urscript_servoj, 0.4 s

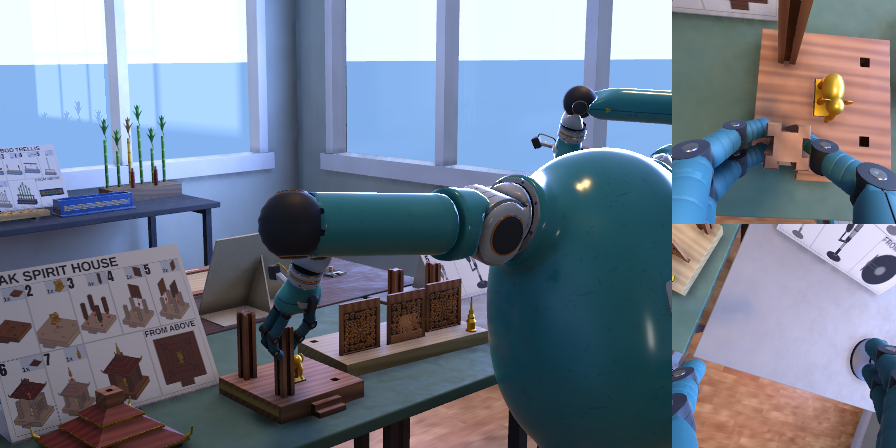R joints 70 111 -41 125 -84 84 -81, 391 -413 326, 35 -16 -92, 45 -84 31, 126, tips 0 -75 146, 12 74 147, -12 74 147. L joints 21 97 -23 134 -116 60 -29, 386 363 130, 42 0 -91, 6 -100 2, 20, tips 0 18 145, 12 -18 146, -12 -19 146. Torso joints 473. Camera -867 1232 638, 77 -61 -18, -62 -78 -1
servoj([1.2275, 1.9344, -0.7223, 2.1823, -1.4669, 1.4605, -1.4121]) # right
rq_move(0) # right
set_thumb([0.000, -0.075, 0.146]) # right
set_index([0.012, 0.074, 0.147]) # right
set_middle([-0.012, 0.074, 0.147]) # right
servoj([0.3625, 1.6932, -0.4005, 2.3420, -2.0232, 1.0555, -0.5135]) # left
rq_move(215) # left
set_thumb([0.000, 0.018, 0.145]) # left
set_index([0.012, -0.018, 0.146]) # left
set_middle([-0.012, -0.019, 0.146]) # left
set_torso([0.473])

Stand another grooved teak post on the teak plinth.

servoj([1.2290, 1.9368, -0.7211, 2.1829, -1.4652, 1.4605, -1.4126]) # right
servoj([0.3606, 1.6934, -0.4015, 2.3414, -2.0228, 1.0533, -0.5139]) # left
rq_move(201) # left
set_thumb([0.000, 0.022, 0.146]) # left
set_index([0.012, -0.022, 0.146]) # left
set_middle([-0.012, -0.023, 0.146]) # left
